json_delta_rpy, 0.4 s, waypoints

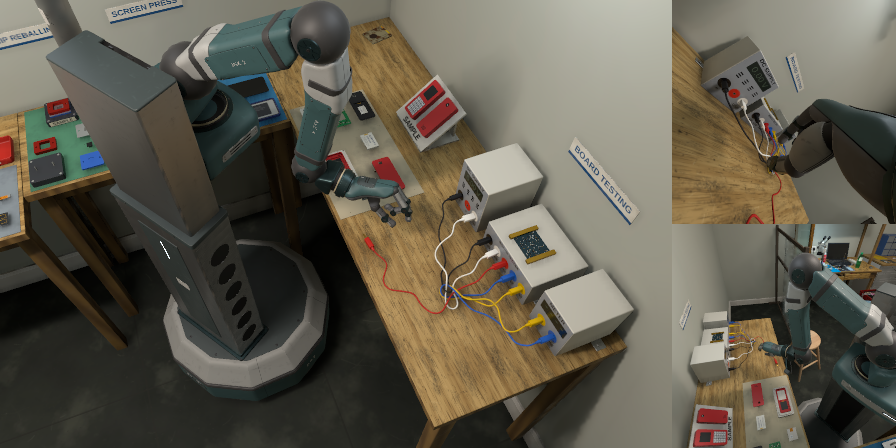R 175 -453 892, -2 -64 -77, 41 -70 58, 14, tips 15 25 124, 16 65 125, 6 44 74. Base. Camera -466 -771 1908, 44 35 -83, 59 -81 -2

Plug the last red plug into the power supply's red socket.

{"arm": {"position": {"x": -24.8, "y": 26.9, "z": -20.3}, "rotation": {"roll": 5.6, "pitch": 24.0, "yaw": 9.2}, "grip": 0.14, "thumb": {"thumb_x": 0.0, "thumb_y": 1.8, "thumb_z": -0.3}, "index": {"index_x": -0.4, "index_y": 1.1, "index_z": -0.1}, "middle": {"middle_x": -0.1, "middle_y": 0.0, "middle_z": -0.5}}, "base": {"forward": 0.1, "left": 0.0, "turn_left": 0.0}}
